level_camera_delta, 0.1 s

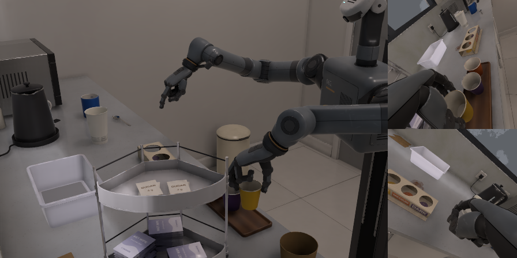R -77 527 1486, -1 100 -1, -94 -1 -34, 0, tips 36 77 94, 30 110 120, 6 40 64, -13 38 59. L 134 566 942, 0 100 0, 94 0 -34, 53, tips 17 -12 124, 27 -82 125, 6 -81 125, -13 -41 62. Base. Camera 688, -1 39 92, 100 2 0

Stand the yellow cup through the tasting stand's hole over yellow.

R500500500t500500500i500500500m500500500r500500501 L494489506500500500499t500500499i500500500m500502500r500500502 B500500500
